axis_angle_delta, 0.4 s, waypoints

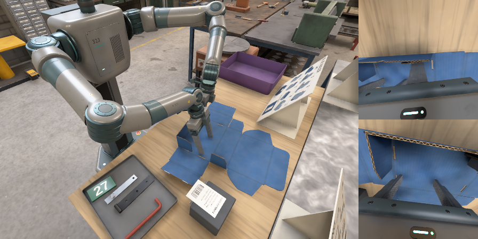R 675 -9 18, 33 2 -94, -7 100 0, 100. L 581 108 20, 2 -26 -97, -6 96 -26, 0. Base. Camera 866 -518 694, -40 59 -70, 83 55 -1

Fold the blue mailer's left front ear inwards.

right position: 0.0 0.1 -2.0; rotation: 0.30 0.93 -0.20 0.6; gripper: 10.0
left position: 0.2 0.2 -0.3; rotation: -0.30 0.95 -0.06 0.2; gripper: 0.0
base: 0.0 0.0 0.0
